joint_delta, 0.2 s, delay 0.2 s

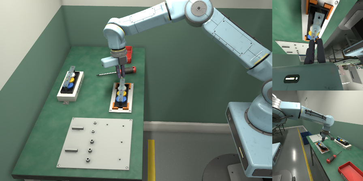R joints 38 59 44 66 -53 90 -144, 653 -164 101, -11 22 -97, -89 -46 0, 8. Torso joints 439. Base. Camera 555 698 741, 3 -76 -65, -100 -4 0

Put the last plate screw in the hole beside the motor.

R488588466318475713280492 B500500500
